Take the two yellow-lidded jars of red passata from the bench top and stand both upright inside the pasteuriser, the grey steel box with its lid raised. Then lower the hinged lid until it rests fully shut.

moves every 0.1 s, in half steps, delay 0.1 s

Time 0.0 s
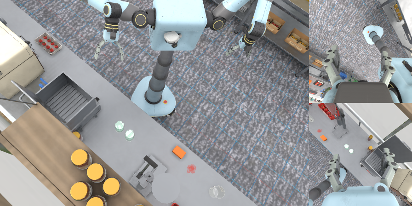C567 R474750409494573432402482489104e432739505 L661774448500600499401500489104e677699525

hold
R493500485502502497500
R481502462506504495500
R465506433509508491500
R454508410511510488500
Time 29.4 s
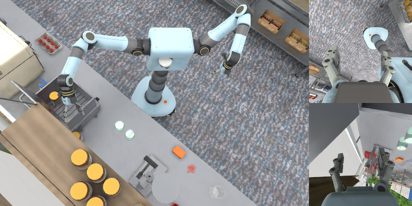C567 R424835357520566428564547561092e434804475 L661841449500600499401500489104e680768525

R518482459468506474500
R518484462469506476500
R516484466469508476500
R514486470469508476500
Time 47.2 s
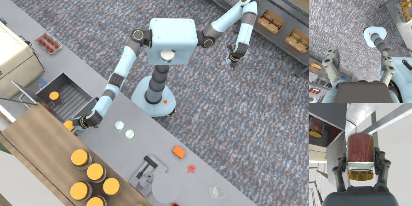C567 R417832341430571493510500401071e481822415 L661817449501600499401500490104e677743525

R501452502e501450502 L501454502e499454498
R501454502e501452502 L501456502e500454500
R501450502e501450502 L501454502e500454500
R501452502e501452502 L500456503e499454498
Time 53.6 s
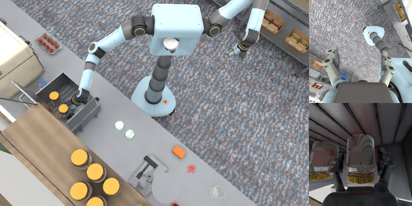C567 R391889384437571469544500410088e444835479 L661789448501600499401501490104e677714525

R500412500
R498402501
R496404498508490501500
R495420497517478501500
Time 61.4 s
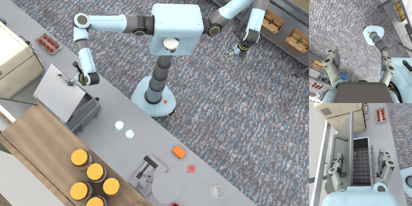C567 R413831423434566536562521576096e430767474 L661789449500600500401500490104e677714524

R525578539493504516500
R521580532486500514500
R516584523478498514500
R513584515472498513500
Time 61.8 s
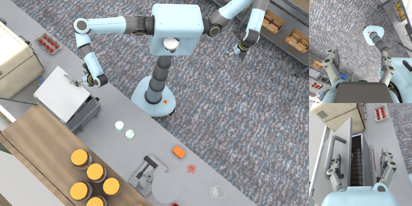C567 R418849430426559531559536572100e429776474 L661789448500600500401500490104e677714524

R506576508471496512500
R504562502474496509500
R503550500478496505500
R502540499484496503500
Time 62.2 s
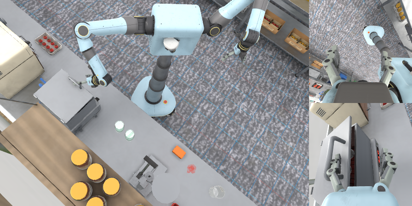C567 R419862431421558520554552566100e431775469 L661789448500600500401500490104e677714524

R502530499490496501500
R502522499493498501500
R502514499
hold
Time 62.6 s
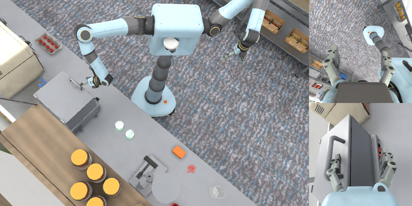C567 R419868431419557514552558563101e433773462 L661789448500600500401500490104e677714524

R500502500500500497500
R500502500
hold
hold
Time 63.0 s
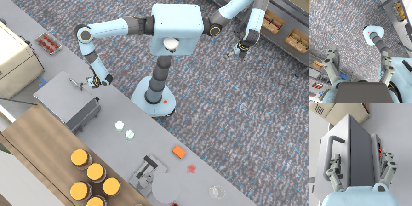C567 R419868431419558513552558562101e434773461 L661789449500600500401500490104e678714524

R518494500
R537484500
R555472501
R562460503502500499504
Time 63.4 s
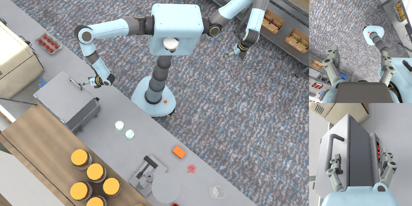C567 R425865431420558513552558563100e437768456 L660789448500600500401500490104e677714524

R559438502
R548420501
R533418501
R520428502
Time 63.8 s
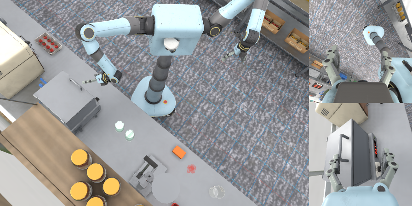C567 R435853431420558514552557563104e439762456 L661789448500600500401500490104e677714524

R508454501
hold
hold
hold
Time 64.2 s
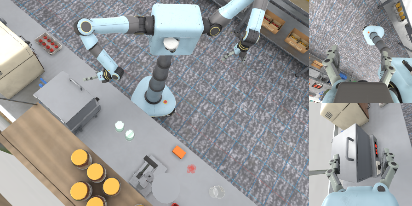C567 R437845432420559514553557563104e435762463 L661789449500600500401500490104e677714524

hold
hold
hold
hold
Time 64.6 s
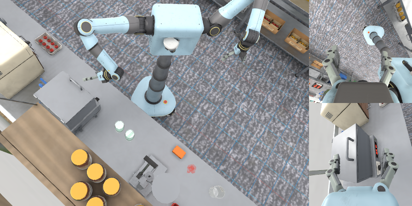C567 R437845432420558514552557563104e435762463 L661789449500600500401500490104e678714524

hold
hold
hold
hold
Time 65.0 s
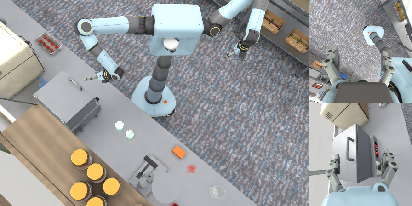C567 R437845432420558514552557563104e435762463 L661789448500600500401500490104e678714524

done
